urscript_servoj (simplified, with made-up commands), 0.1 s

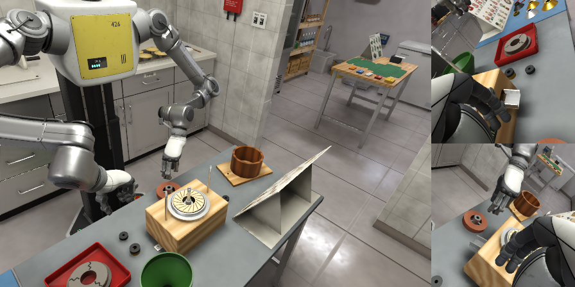R joints 53 65 -62 106 110 -60 -61, 559 -242 266, 0 0 -100, -17 98 0, 46, tips 13 20 134, 26 82 136, 7 82 136, -11 44 71. L joints 21 38 -63 125 22 -61 23, 434 47 148, 0 0 -100, -56 83 0, 46, tips 14 -20 134, 26 -82 135, 7 -81 135, -11 -44 71. Torso joints 888. Base. Camera 1096 -489 865, -53 64 -56, 72 68 10
right: servoj([0.9331, 1.1428, -1.0831, 1.8441, 1.9210, -1.0479, -1.0619])
right: rq_move(142)
right: set_thumb([0.013, 0.020, 0.134])
right: set_index([0.026, 0.082, 0.136])
right: set_middle([0.007, 0.082, 0.136])
right: set_ring([-0.011, 0.044, 0.071])
left: servoj([0.3668, 0.6717, -1.1061, 2.1853, 0.3773, -1.0664, 0.3932])
left: rq_move(143)
left: set_thumb([0.014, -0.020, 0.134])
left: set_index([0.026, -0.082, 0.135])
left: set_middle([0.007, -0.081, 0.135])
left: set_ring([-0.011, -0.044, 0.071])
set_torso([0.888])
set_base([0.000, 0.000, 0.0000])

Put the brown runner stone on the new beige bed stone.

right: servoj([0.9348, 1.1385, -1.0857, 1.8369, 1.9194, -1.0512, -1.0627])
right: set_index([0.026, 0.081, 0.136])
left: servoj([0.2969, 0.6711, -1.1192, 2.2013, 0.2965, -1.0598, 0.4116])
left: set_thumb([0.013, -0.019, 0.134])
left: set_ring([-0.011, -0.043, 0.071])
set_base([0.000, 0.000, -0.0001])
